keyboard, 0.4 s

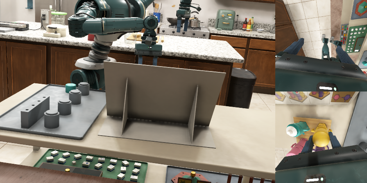R 67 318 1342, 2 99 -14, -99 0 -17, 50. L 288 184 1960, 0 100 0, -47 0 -88, 110. Base. Camera 494, 2 29 96, 100 -8 0

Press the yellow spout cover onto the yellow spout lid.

R> f9 x13
